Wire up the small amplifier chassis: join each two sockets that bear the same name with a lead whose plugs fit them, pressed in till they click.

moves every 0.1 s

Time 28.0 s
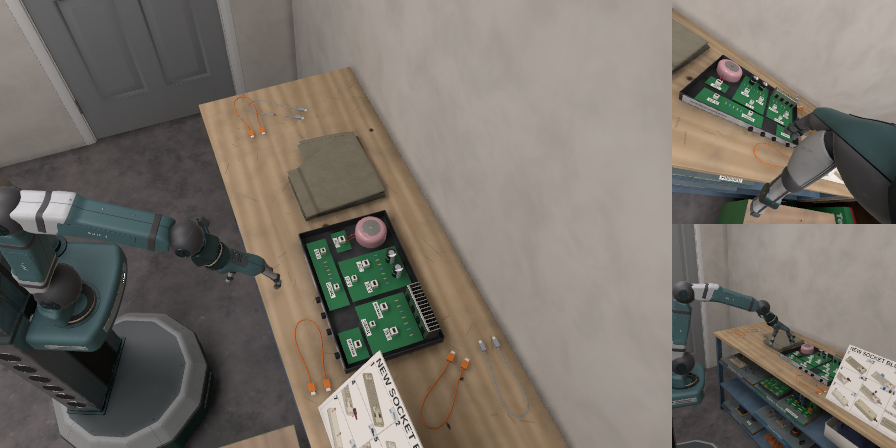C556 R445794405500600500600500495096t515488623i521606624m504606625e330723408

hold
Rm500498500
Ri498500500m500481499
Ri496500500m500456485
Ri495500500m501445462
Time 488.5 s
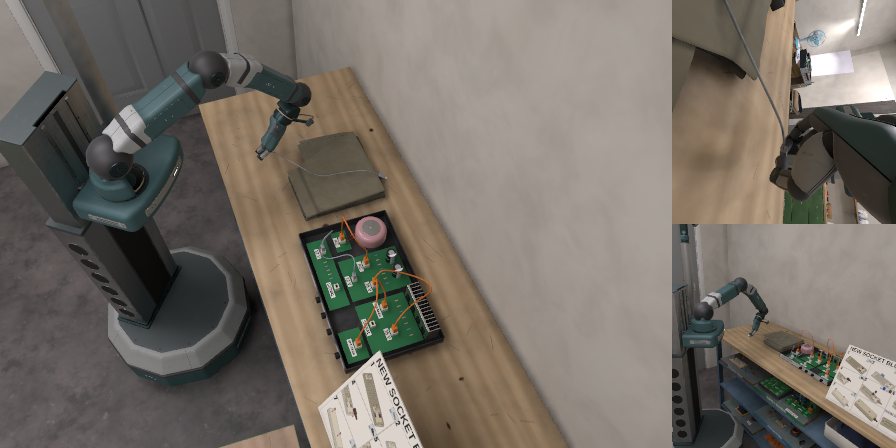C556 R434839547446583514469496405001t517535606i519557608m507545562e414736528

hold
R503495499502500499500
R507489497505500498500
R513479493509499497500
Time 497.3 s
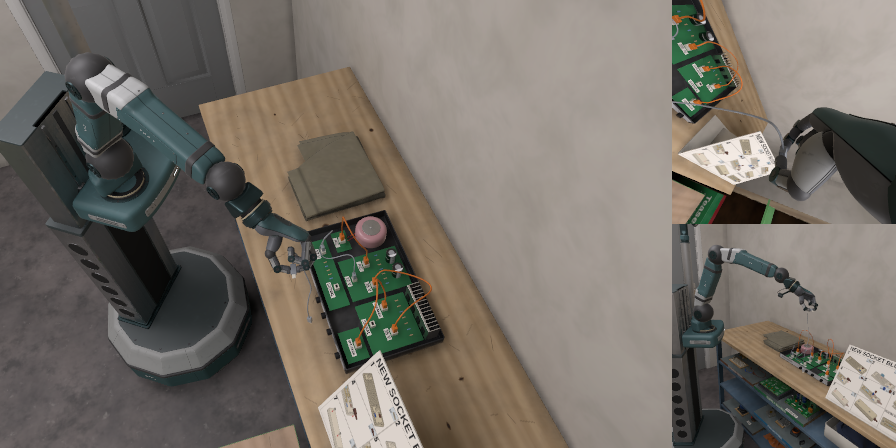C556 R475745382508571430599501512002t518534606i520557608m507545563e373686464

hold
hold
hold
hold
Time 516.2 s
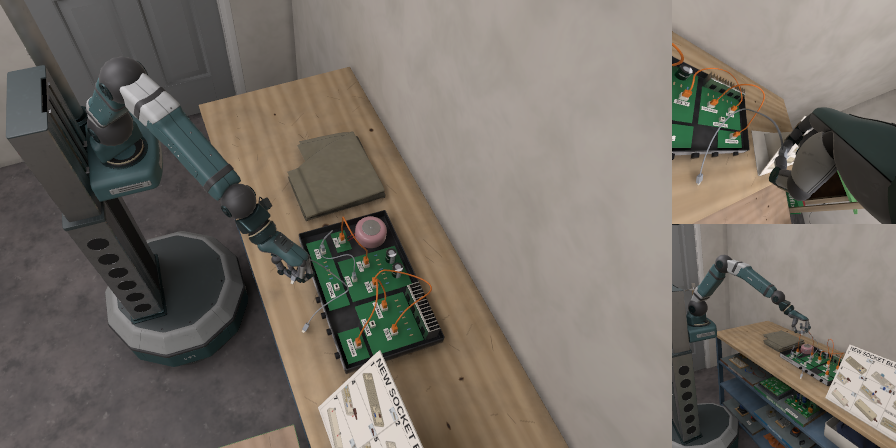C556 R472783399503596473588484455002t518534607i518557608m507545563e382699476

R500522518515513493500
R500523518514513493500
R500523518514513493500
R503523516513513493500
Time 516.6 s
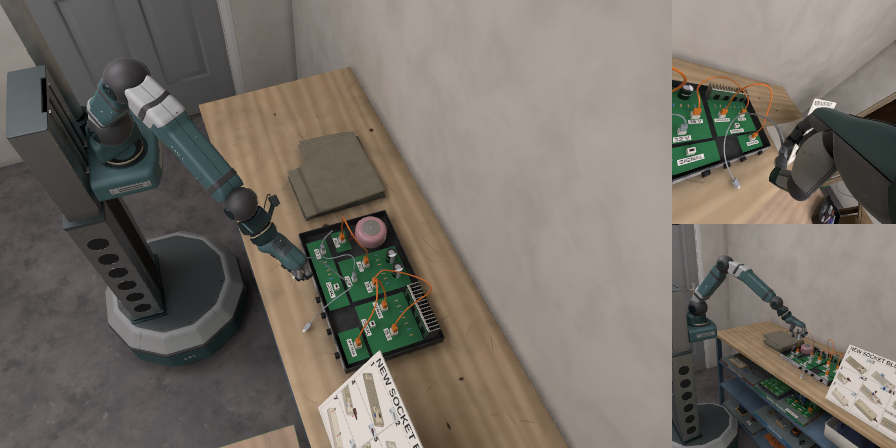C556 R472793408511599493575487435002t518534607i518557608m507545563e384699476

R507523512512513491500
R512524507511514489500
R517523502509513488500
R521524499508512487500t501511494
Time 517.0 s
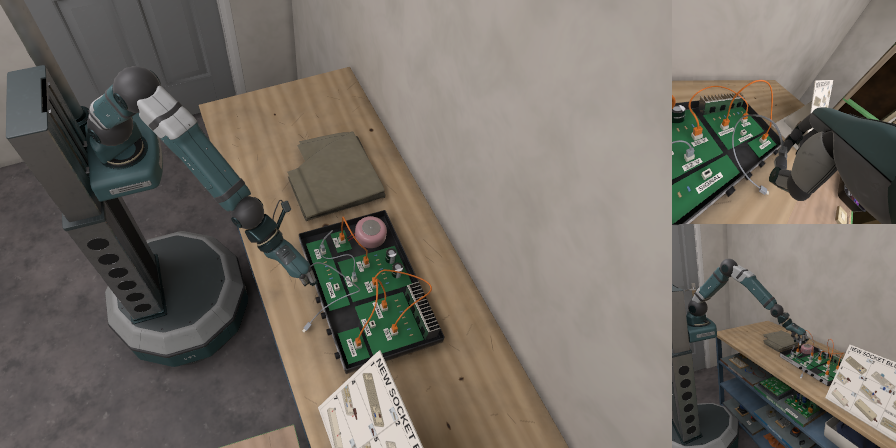C556 R479803411526596504559487420002t518534607i519557608m507545563e388704474

R523524498508512486500t501514493i503487491
R523524497508512485500t501516492i503485490
R523523497508512485500t502518490i504483488
R522523497508511484500t502520488i504482487
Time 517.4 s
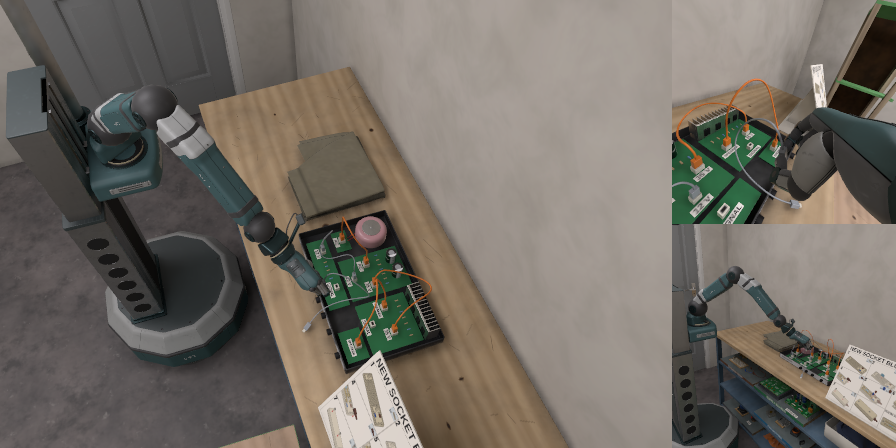C556 R488812410545589509543487411002t517534607i519557608m507545563e396713470

R523524496508510484500t503521487i505480485
R525525495508509486500
R528525494508508487500i505480485
R530525491506505491500
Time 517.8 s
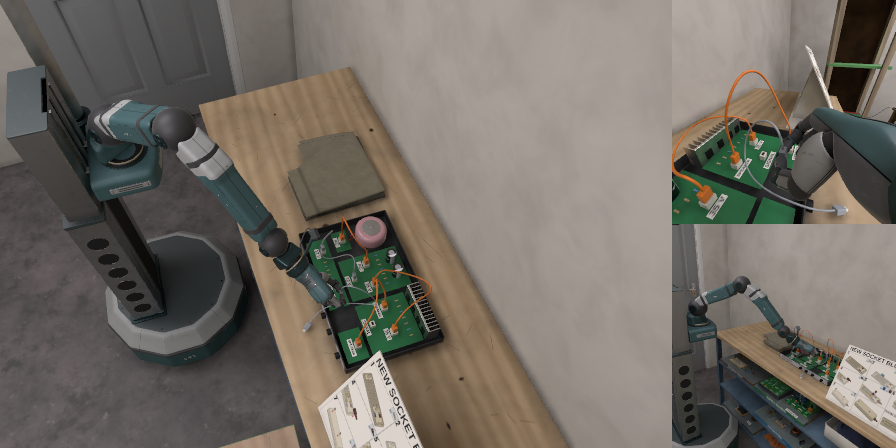C556 R502823407566575512526492404002t517534607i518557608m507545563e405726466

R531523489503502495500
R531521487
R530519486
R526517485
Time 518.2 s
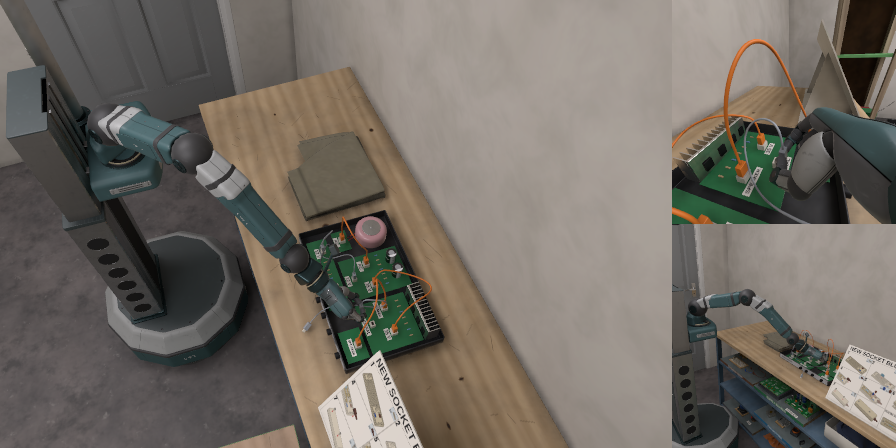C556 R516832402568573513526493404002t517534607i518557608m507545563e411743463

R523516486
R517512488499500500500
R511507491
R504502495t502520488i504481487
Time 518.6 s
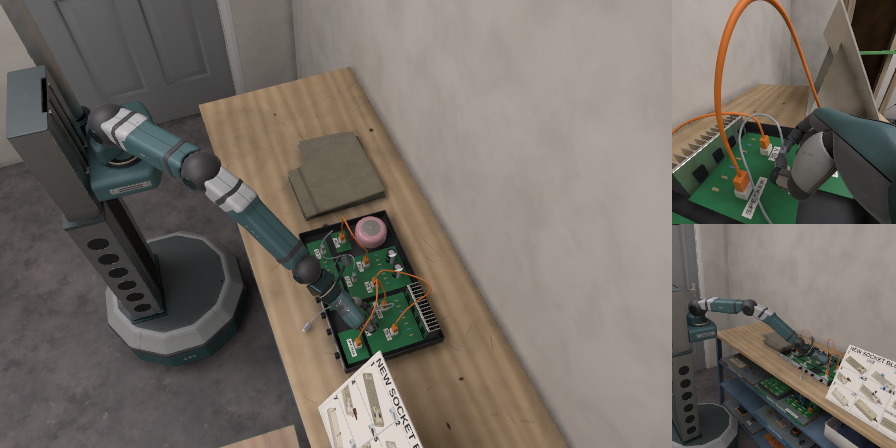C556 R522837398568573513526493404002t517534607i518557608m507545563e414758461

Rt502516491i504485490m500500499
Rt501512494i503488493m500500498
R500500500t501510494i502489493m500500499
hold
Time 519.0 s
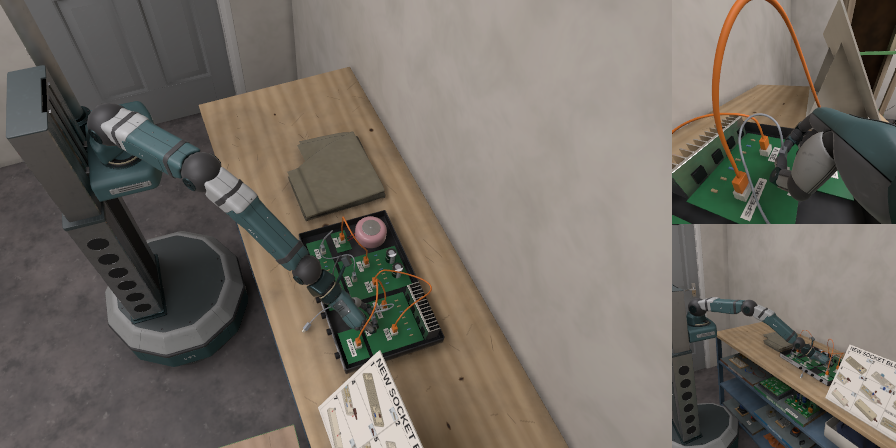C556 R522837398568572513526493404002t517534607i518557608m507545561e414759461

Rm500500501
R500500500
hold
hold
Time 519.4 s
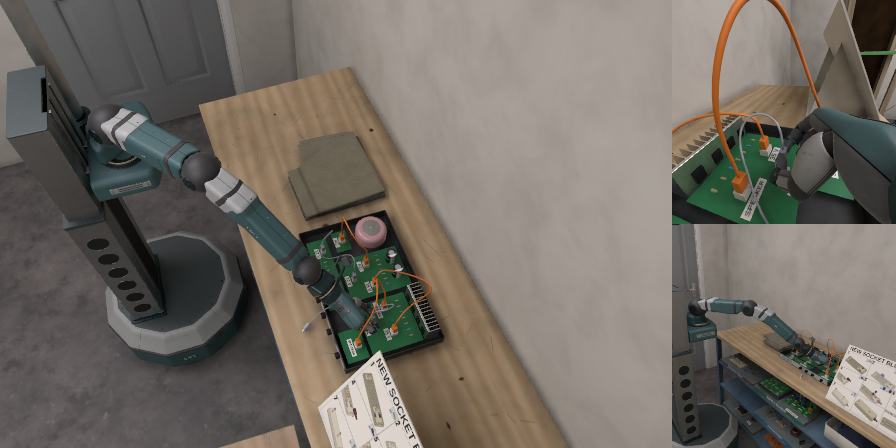C556 R522837398568573513526493404002t517534607i518557608m507545562e414759461

hold
hold
hold
hold
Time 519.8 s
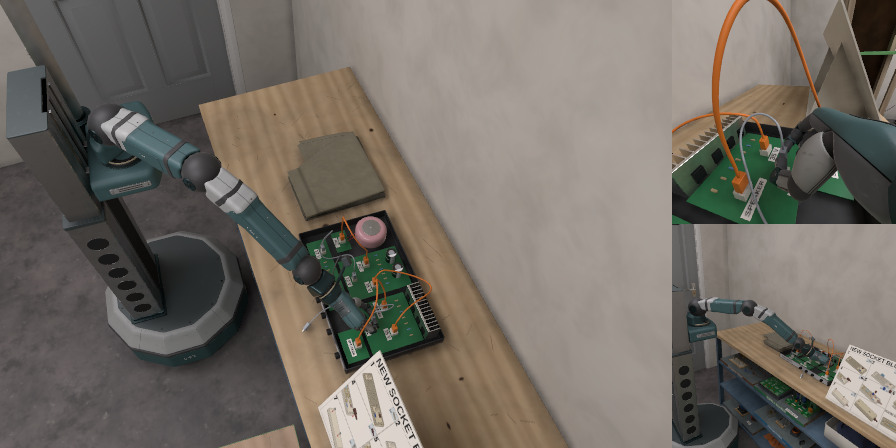C556 R522837398568573513526493404002t517534607i518557608m507545562e414759461

hold
hold
hold
hold
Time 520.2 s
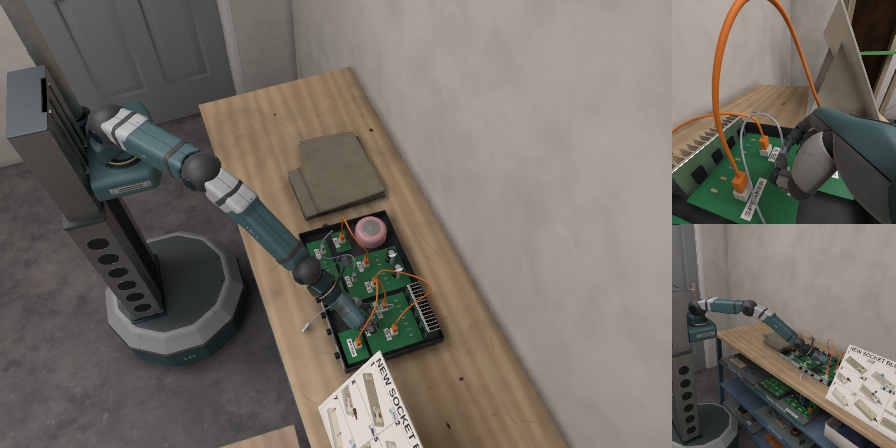C556 R522837398568573513526493404002t517534607i519557608m507545562e414759461

hold
hold
hold
hold
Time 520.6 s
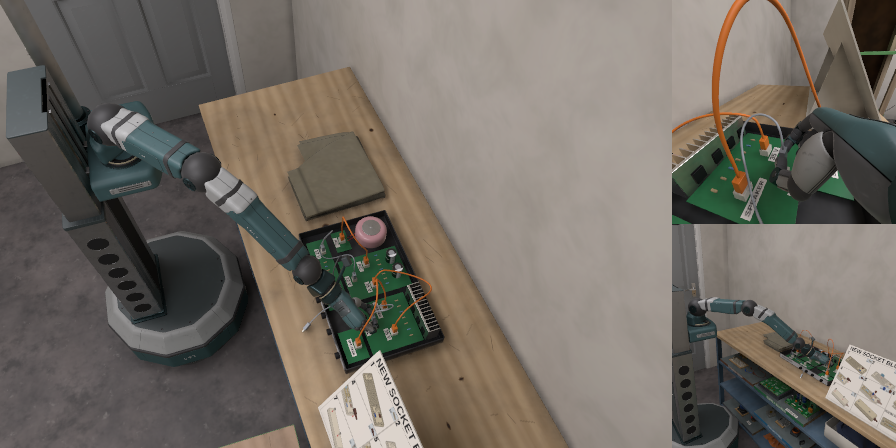C556 R522837398568573513526493404002t517534607i519557608m507545562e414759461

hold
hold
hold
R500503500500499501500
R500506500500499502500
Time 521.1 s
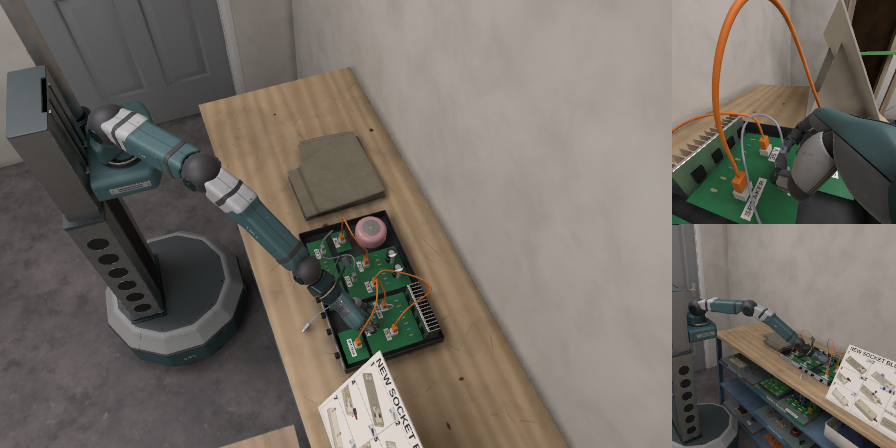C556 R522837398567573513526493404002t517534607i519557608m507545562e414759461

R500507500500499502500
R500506499500499502500
R500504499
R500502500
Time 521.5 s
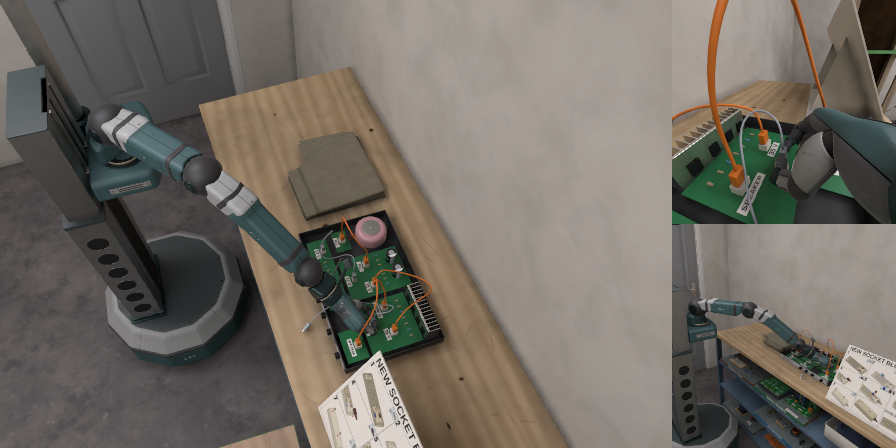C556 R522840397565575513527493404002t517534607i519557608m507545562e414762461

hold
hold
hold
hold
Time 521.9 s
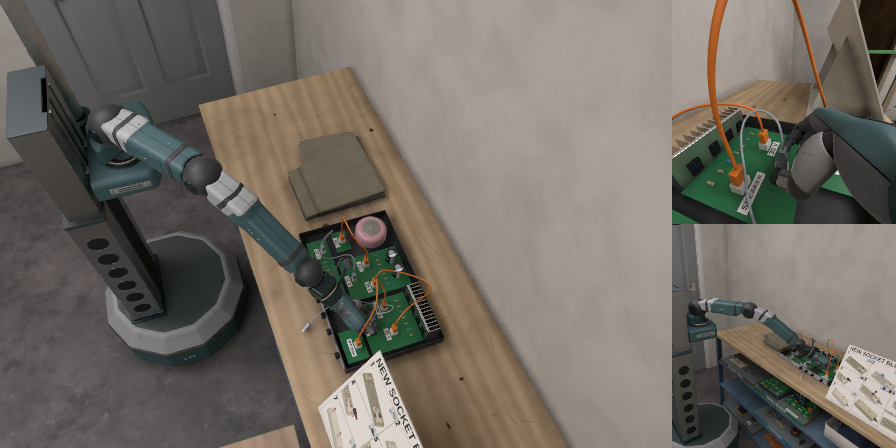C556 R522840397565575513527493404002t517534607i519557608m507545562e414762461

hold
hold
hold
hold
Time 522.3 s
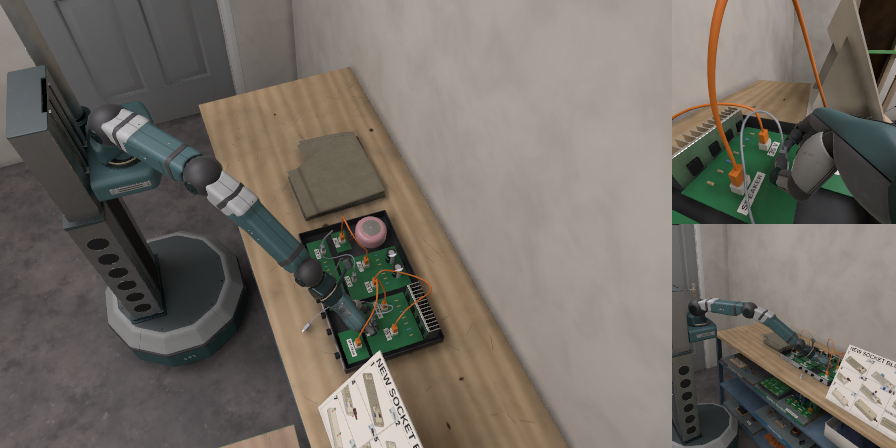C556 R522840397565575513527493404002t517534607i519557608m507545562e414762461

hold
hold
hold
hold
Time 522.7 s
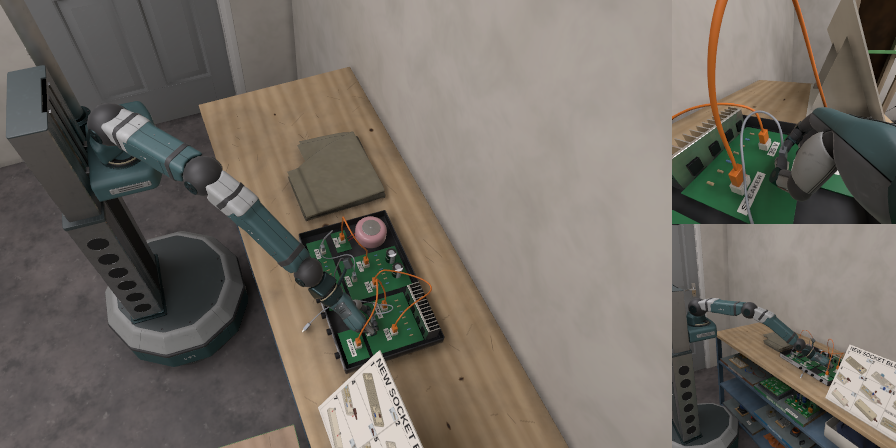C556 R522840397565575513527493404002t517534607i519557608m507545562e414762461

hold
hold
R500501500499500500500
R500502500
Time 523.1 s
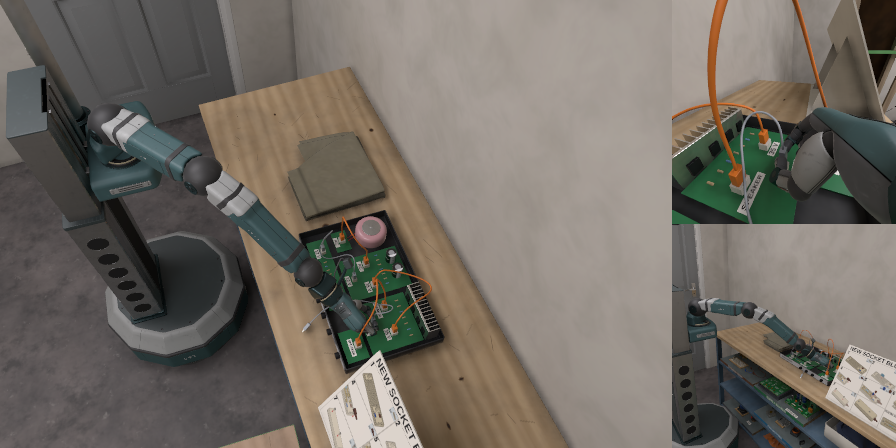C556 R522840397565575513528493404002t517534607i519557608m507545562e414762461

R499503500
R499503500
R500504501
R500504501
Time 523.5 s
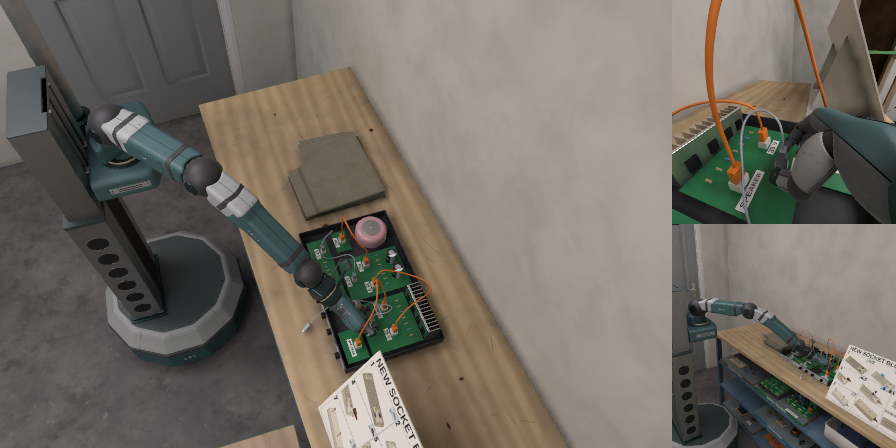C556 R522841397565575513528493404002t518534606i519557608m507545562e414763461

R500504501t501513494i503488492
Rt501515493i503486491
R499503501t501517491i503484489
Rt502519490i504482488
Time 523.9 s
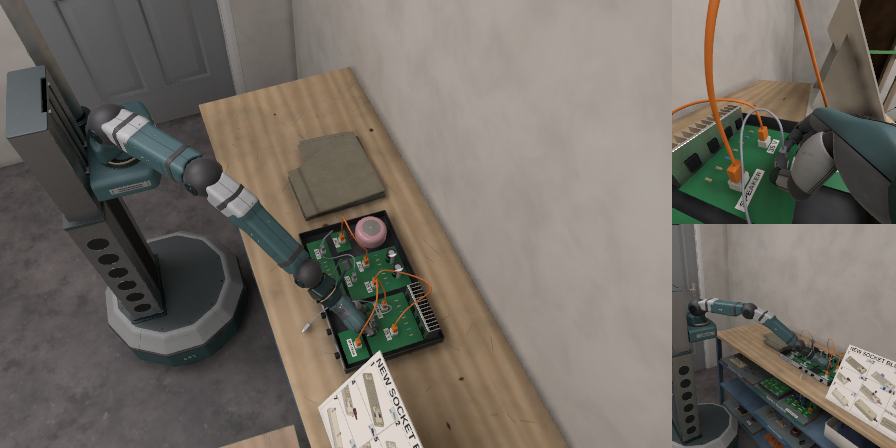C556 R522842397565575513528493404002t518534607i519557608m507545562e414763461

Rt502520488i504481486
Rt502521487i504480485
hold
Rt503524484i505477482
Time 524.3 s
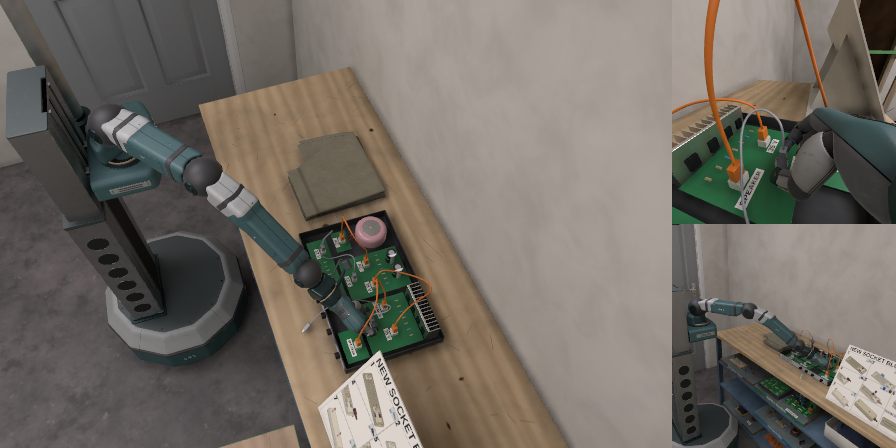C556 R522842398565575513528492404002t517534607i519557608m507545562e414763461

Rt504527482i506475480
R501503500t504527481i506475479
R501504500
R501505500i506475478
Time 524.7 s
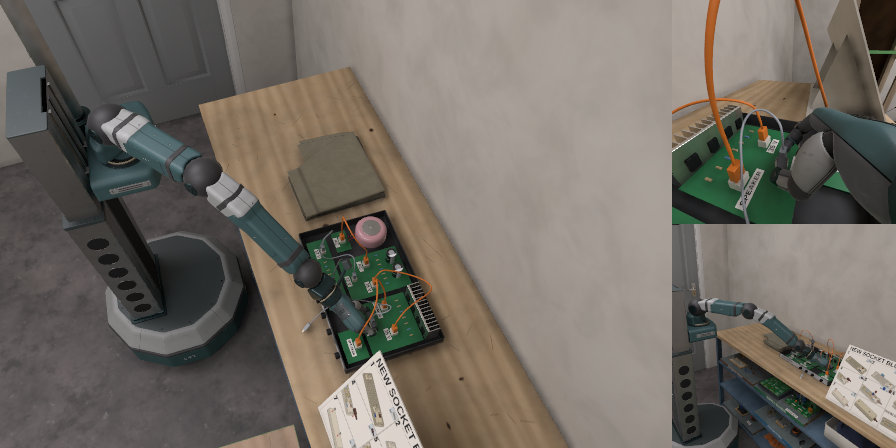C556 R522842398565575513528492404002t517534607i519557608m507545562e414764461

R501507500
R501508500
R501508500
hold
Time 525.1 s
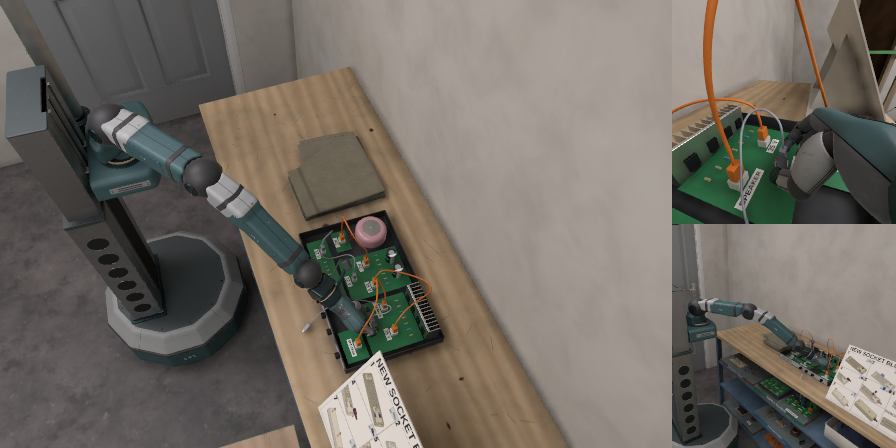C556 R522842397565575513528492404002t518534607i519557608m507545562e414764461

R501508501
hold
hold
hold
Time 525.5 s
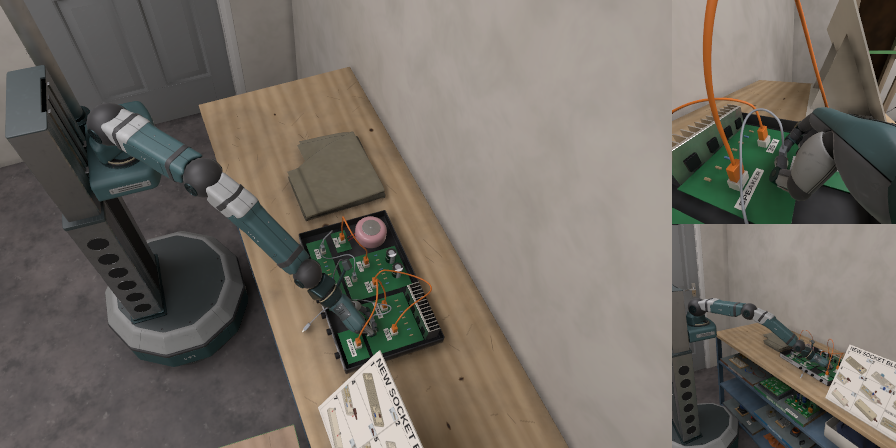C556 R522842397565575513528492404002t518535607i519557608m507545562e414764461

hold
R502509500
R502510500
R502511500
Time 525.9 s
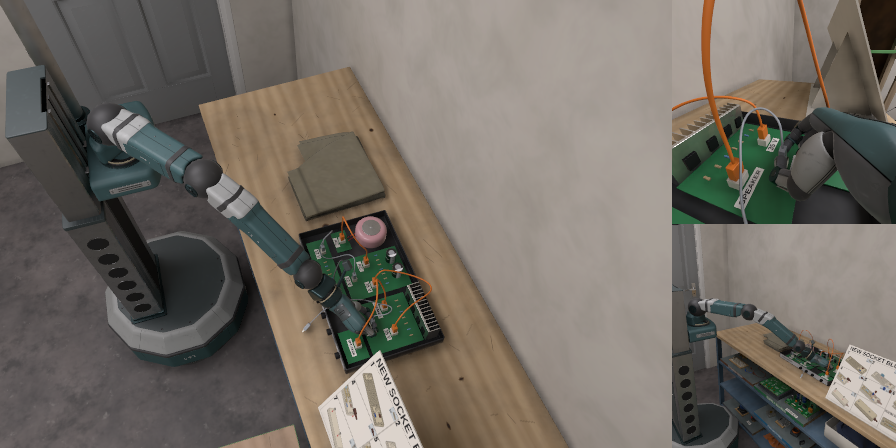C556 R522843397565575513528492404002t518534607i519557608m507545562e414765461

R501508501t503528480i506475480
hold
hold
hold
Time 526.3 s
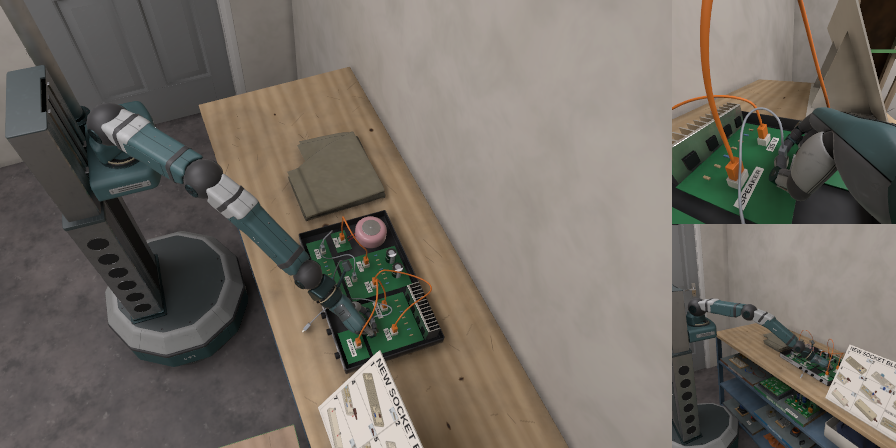C556 R522843397565575513528492404002t518534607i519557608m507545562e414765461

hold
hold
R501504500t501515491i503485491
R500500500t499500500i500499500
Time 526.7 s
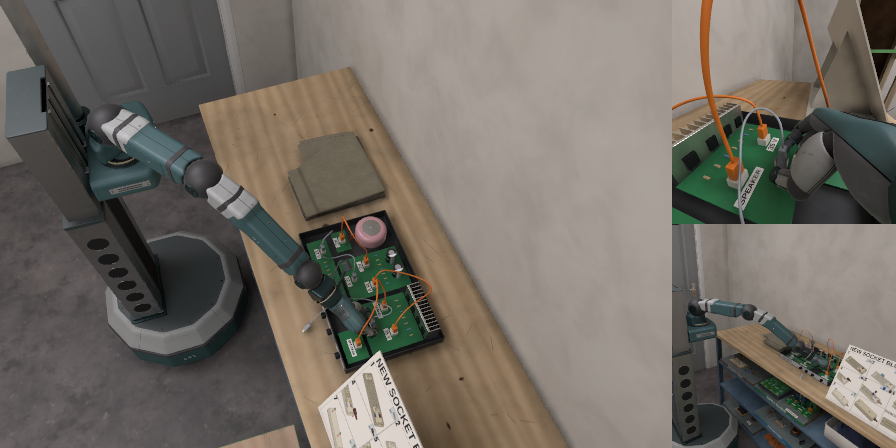C556 R522843397565575513528492404002t518534607i519557608m507545562e414765461

R500499500t500498500i500502500
R500498500t500495500i499504500
R500495501500500500500t500495500i499505500
R501492501t500497500i500503500
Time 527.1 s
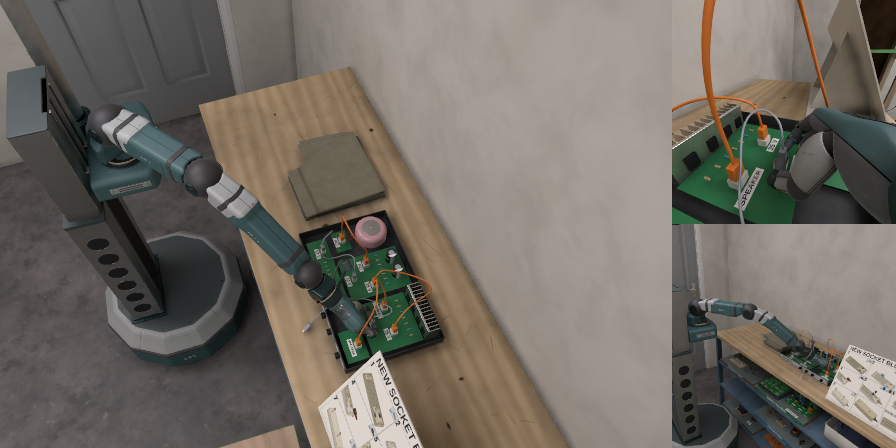C556 R522842397565575513528493404008t518530607i518560608m507545562e414764461

R501488501t500501500i500503500m500499505
R501487501m500499506
R501492501i500501499m500500506
Rm500500506
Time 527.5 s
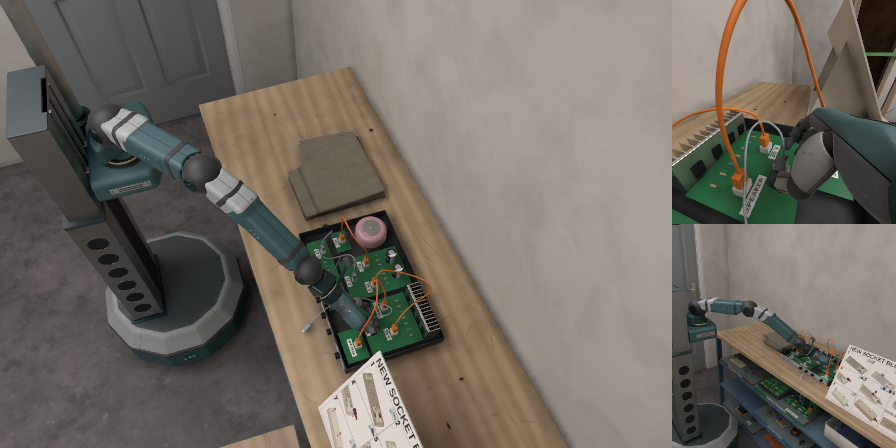C556 R522838398565575513528493404008t518531607i518563608m507545568e414760461

R500499500m500500505
Rm500499505
R499499500t499501499
R495499499t499504498i500496499m500499501
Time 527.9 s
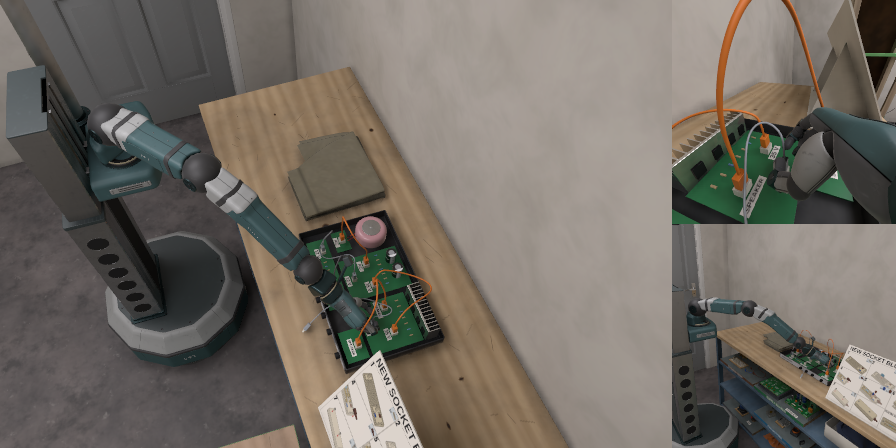C556 R522837398565575513528493404007t518531607i518563608m507544574e414759461

R490497499500501500500t499502499i500498500m500500501
R484493504t501505498i501495498m500500499
R479488510t500499501i500500501m499500500
R471483514500501500500t501503499i501496499m500500499
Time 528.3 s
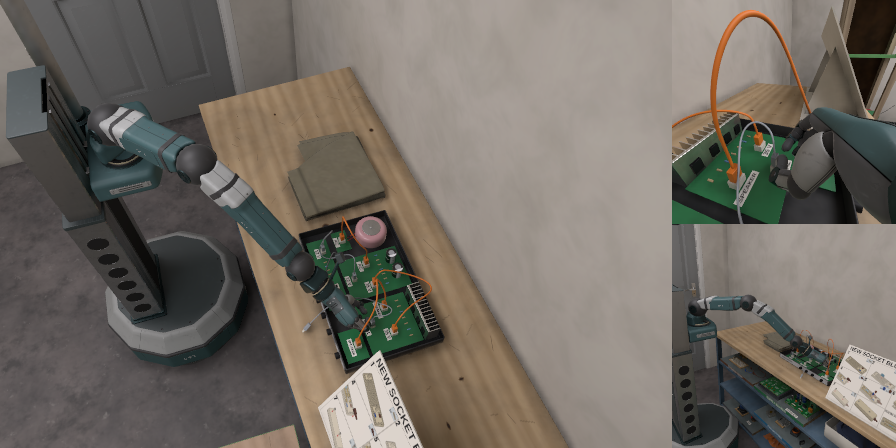C556 R516834399565575512527493404001t518535605i519559607m506543574e412749461

R465479515t500498501i500501501m500500501
R465478512500501501500
R468481509501502501500i499502501
R477487506
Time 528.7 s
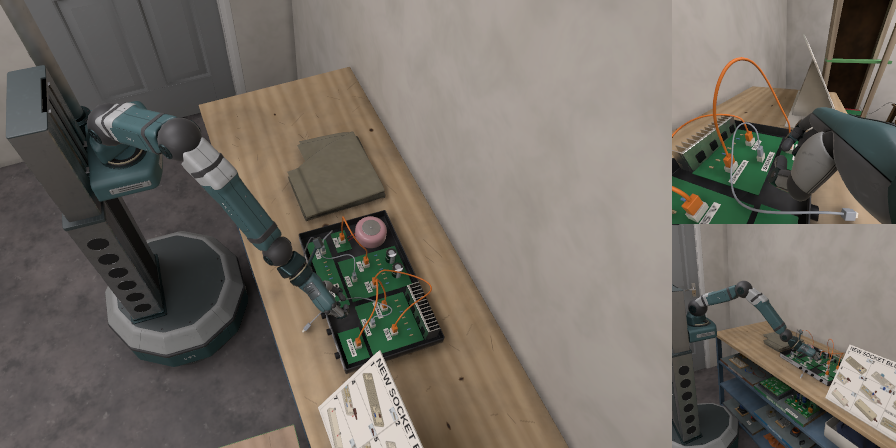C556 R501826404566575511524493403003t518534606i519560608m506543574e406730464

R486492504
R494497502
R498499501500500500500
R500500500
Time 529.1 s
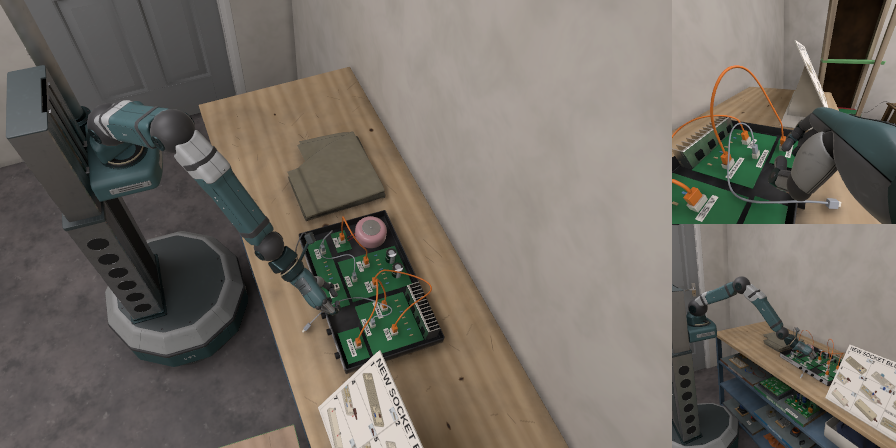C556 R497823405565575511524493403004t518533606i518560608m506543574e404726464

hold
Rt500504500i501495500
R498501499499499502500
R496502497498498505500i501495500
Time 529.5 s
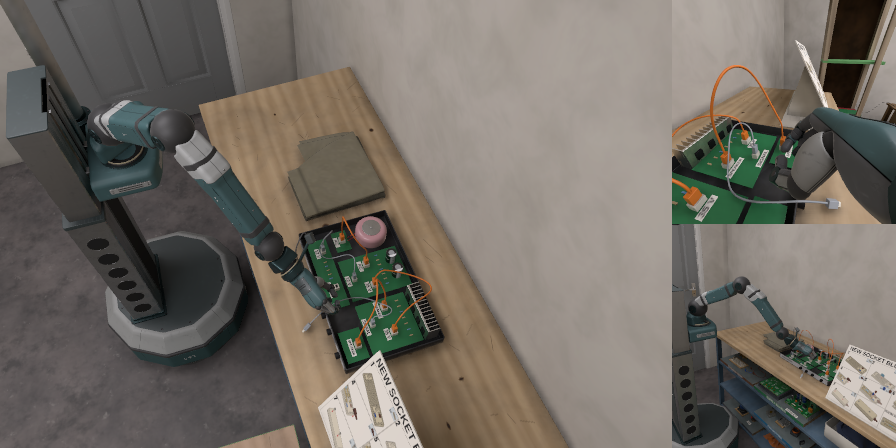C556 R497824405564576511524493403000t518536606i519557608m506543574e404726464

R492504495497495510500t499502501i500495500
R488506493495493514500i500495500
R484507491494491516500t500502500
R483508490495489518500t500504500
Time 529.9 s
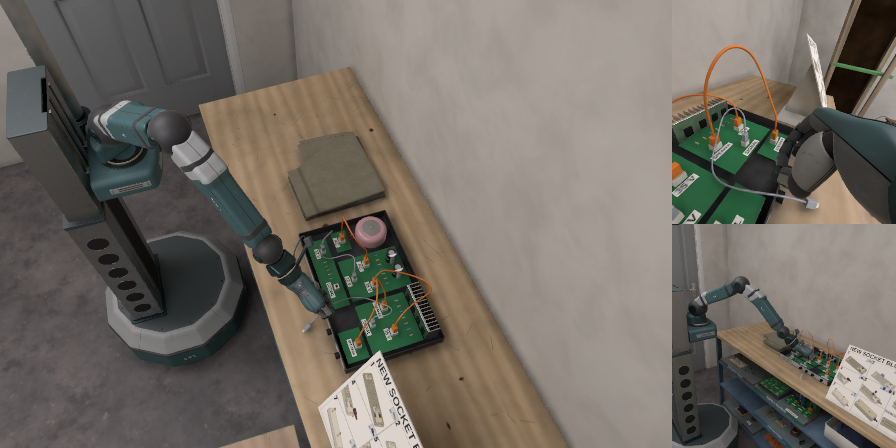C556 R491827402548587511535492407000t517538607i519552608m507543574e402725463

R483508490495488519500t500505500
R482510490495487519500
R483512490495486518500t501502498i501497498m500500498
R484516491495486516500m500500497
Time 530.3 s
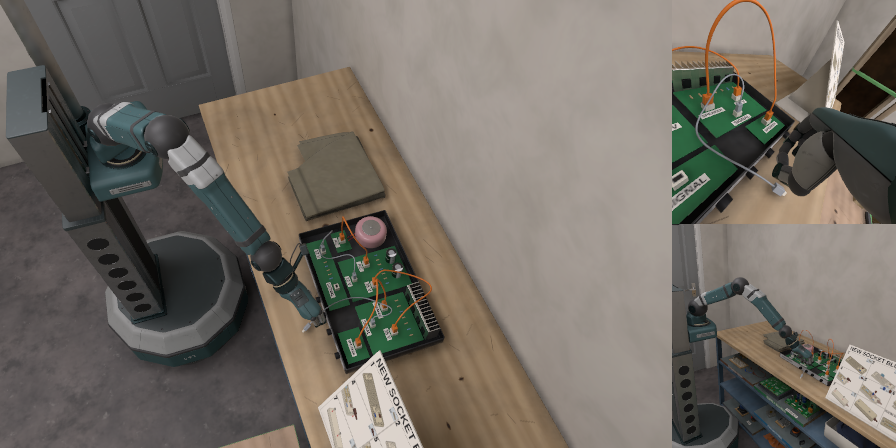C556 R483831398520597511554498416000t517540607i519552609m507543574e401727460

R487521493494486513500t501502498m500500497
R490525496494487509500m500500497
R494520497495491506500m500500497
R496514499497494503500
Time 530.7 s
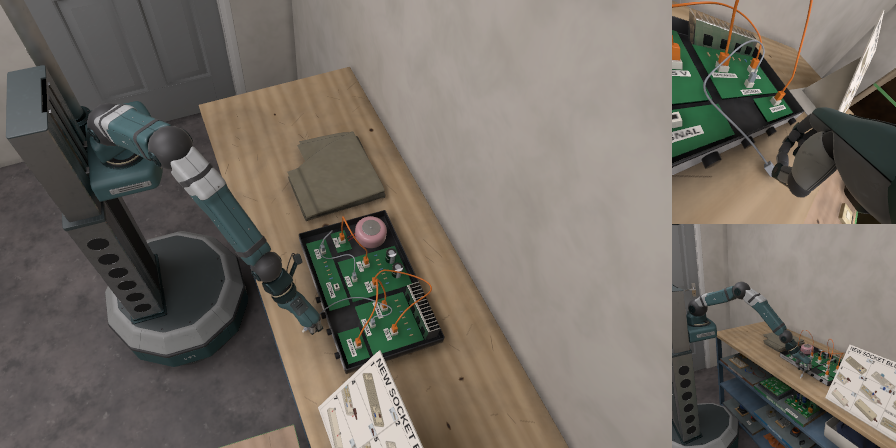C556 R478840396505600505568501427000t518540606i520551608m507544571e402733457

R498506500498497501500m500500498
Rt500502499i500498499
R500500500
hold
Ri500499499
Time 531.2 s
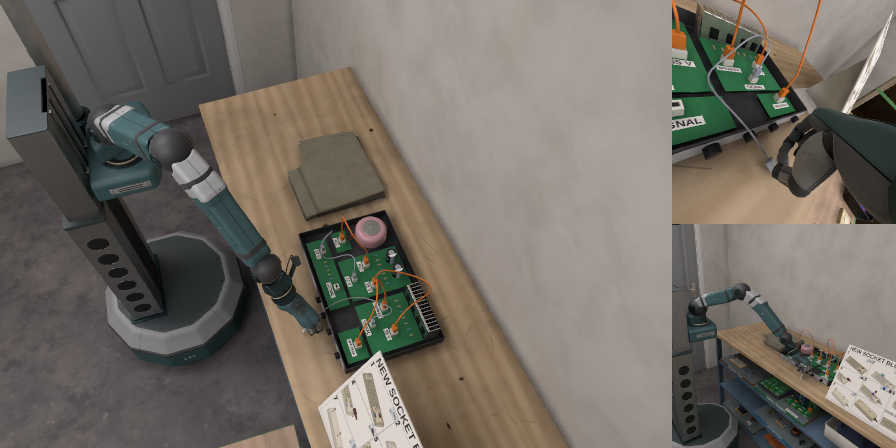C556 R477842396503600503571500429000t517540606i519551608m507544568e402733457

R498502502
R496505504t500501499
R495506505
R495506504
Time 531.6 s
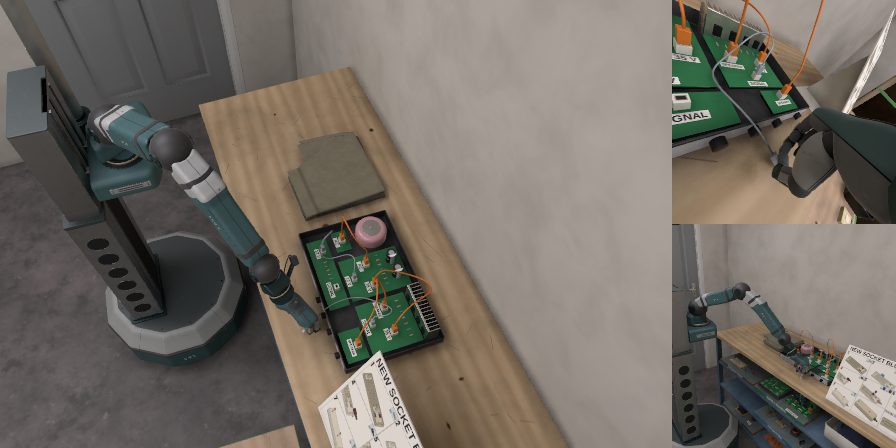C556 R476844397503600503571500429000t517540606i519551608m507544568e402733457

R497504503
R499501501
hold
hold
R500502500
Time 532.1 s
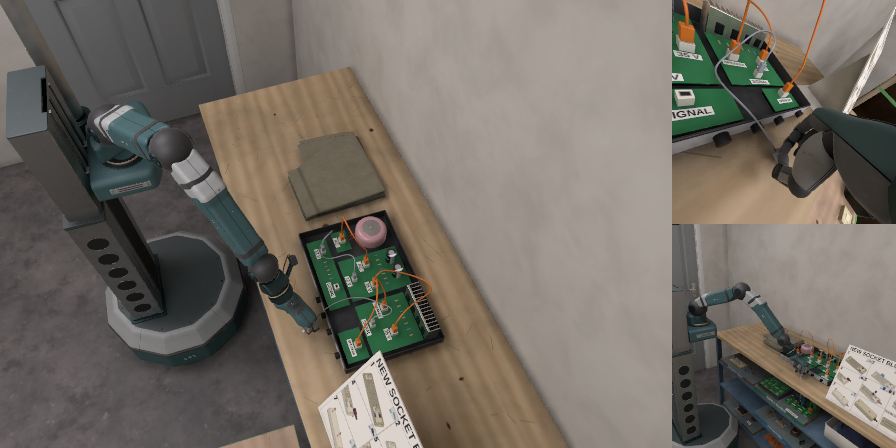C556 R475845398503600503571500429000t517540606i519551608m507544568e402733457

R500505500
R501507499
R503507497
R504506495
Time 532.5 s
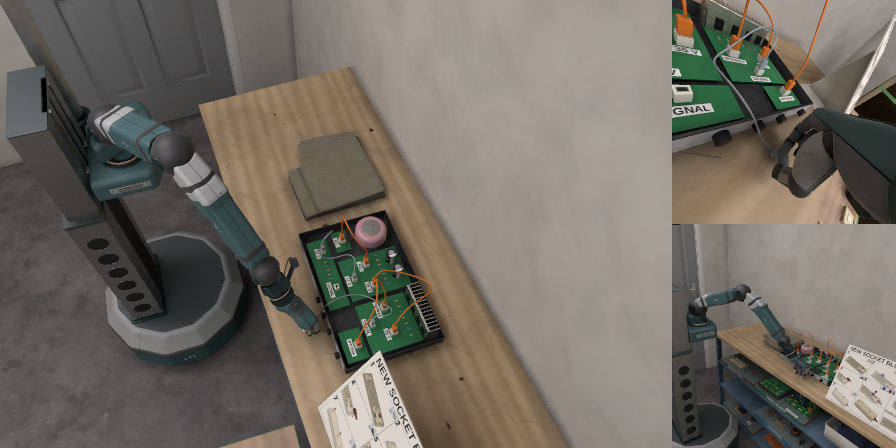C556 R476848397503600503571500429000t517539606i519551607m507544568e403735456

R505505495
R502505497
R500503500
Rt501505497i501496497
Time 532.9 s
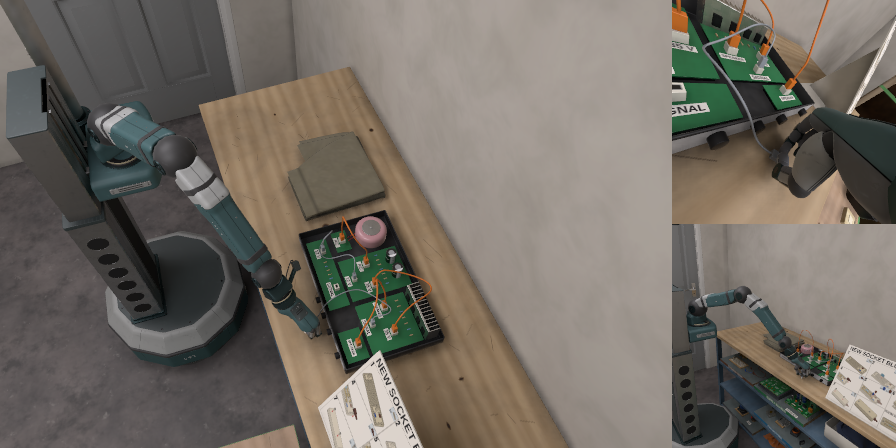C556 R477849396503600503571500429000t517540606i519551607m507544568e404738456

Rt502513492i503489492
Rt503519487i504483487m500501498
Rt503520487i504482487m500500497
Rm500500497
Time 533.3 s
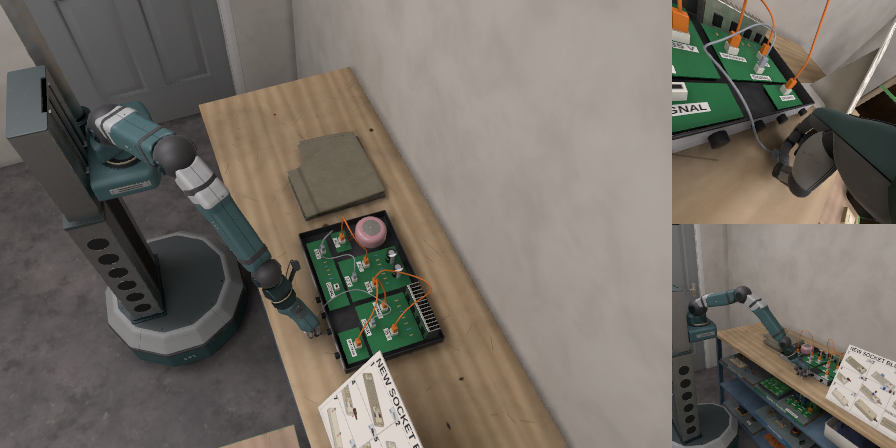C556 R477849396503600503571500429000t517541606i519551607m507544566e404738456

Rm500500497
R500501500t503517488i503485488m500500499
R500503500t502508494i502494495m500500502
R500504500t500496499i499506499m500500506
R500505500t500492501i498511501m500500506
